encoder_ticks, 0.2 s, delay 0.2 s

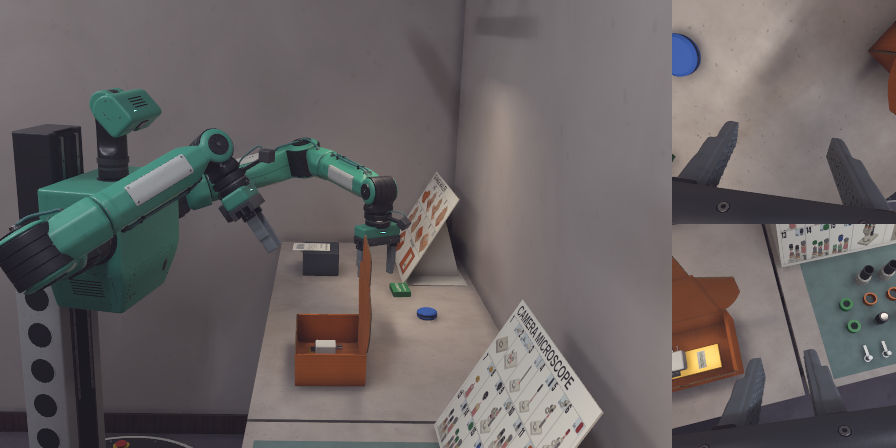R joints 121 64 -86 118 -92 90 -137, 551 -317 345, 58 0 -81, 14 -98 10, 34. L joints 107 32 -105 83 106 -85 2, 670 181 143, 0 -1 -100, -72 -70 1, 77. Torso joints 477. Base. Camera 968 -1652 757, -21 94 -26, 98 22 2
3424,2779,1064,3387,999,3075,491,34,3266,2412,848,2987,3251,1078,2072,77,477,0,0,2048

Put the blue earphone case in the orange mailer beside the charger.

3425,2779,1064,3387,1000,3076,491,34,3199,2376,866,2763,3217,1064,1681,77,477,0,0,2048
